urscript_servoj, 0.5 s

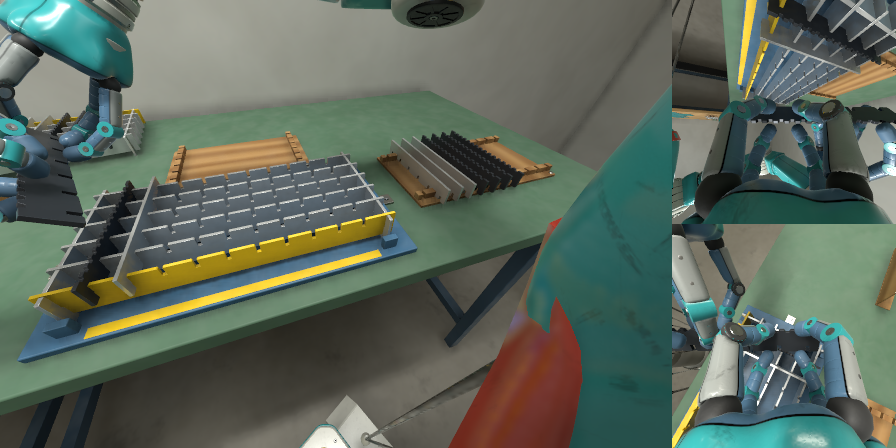R joints 62 34 -53 85 -86 62 -84, 501 -12 166, 0 70 -72, 71 -51 -49, 36, tips 0 -23 122, 24 0 123, 0 27 123, -27 0 123. L joints 82 48 -88 108 -71 30 105, 412 8 168, -3 -71 -70, 71 48 -52, 30, tips 0 21 123, 21 0 123, 0 -22 123, -22 0 123. Torso joints 530. Base. Head -44 44. Camera 136 -57 268, 52 -50 -69, -70 -72 0
servoj([1.0754, 0.5916, -0.9320, 1.4862, -1.4938, 1.0756, -1.4695]) # right
rq_move(182) # right
set_thumb([0.000, -0.023, 0.122]) # right
set_index([0.024, 0.000, 0.123]) # right
set_middle([0.000, 0.027, 0.123]) # right
set_ring([-0.027, 0.000, 0.123]) # right
servoj([1.4294, 0.8440, -1.5444, 1.8799, -1.2327, 0.5283, 1.8285]) # left
rq_move(195) # left
set_thumb([0.000, 0.021, 0.123]) # left
set_index([0.021, 0.000, 0.123]) # left
set_middle([0.000, -0.022, 0.123]) # left
set_ring([-0.022, 0.000, 0.123]) # left
set_torso([0.530])
set_base([0.000, 0.000, 0.0000])
set_head([-0.7693, 0.7675])

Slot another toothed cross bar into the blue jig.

servoj([1.0754, 0.5915, -0.9317, 1.4861, -1.4930, 1.0762, -1.4693]) # right
rq_move(211) # right
set_thumb([0.000, -0.005, 0.113]) # right
set_index([-0.004, 0.000, 0.108]) # right
set_middle([0.000, -0.003, 0.107]) # right
set_ring([0.002, 0.000, 0.108]) # right
servoj([1.4296, 0.8442, -1.5454, 1.8799, -1.2340, 0.5275, 1.8288]) # left
rq_move(227) # left
set_thumb([0.000, 0.012, 0.123]) # left
set_index([0.012, 0.000, 0.124]) # left
set_middle([0.000, -0.014, 0.123]) # left
set_ring([-0.014, 0.000, 0.123]) # left
set_base([0.000, 0.000, 0.0002])
